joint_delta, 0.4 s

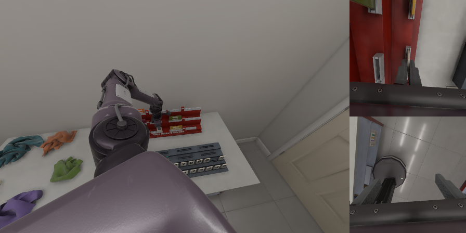R joints -20 125 24 122 -71 28 140, 399 -319 444, 0 0 -100, 0 -100 0, 110. L joints 73 81 -125 70 -39 13 -119, 305 619 104, 0 0 -100, -43 -90 0, 3. Torso joints 929. Base. Head 57 46. Camera 99 69 840, 37 58 -73, 84 -55 0

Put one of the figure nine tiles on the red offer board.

R500500500500500500501500 L475480496480528511515497 B500500500 E500500
